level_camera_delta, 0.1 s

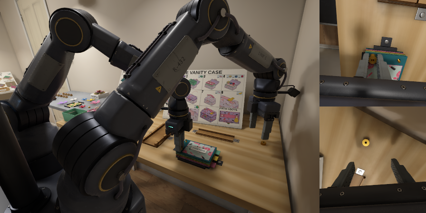R 348 297 499, -1 100 0, -7 0 -100, 75. L 50 327 474, 0 100 0, 54 0 84, 16. Base. Camera 369, -2 33 94, 100 7 0

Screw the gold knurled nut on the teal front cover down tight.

R532508509501500499467 L501500500500553500484
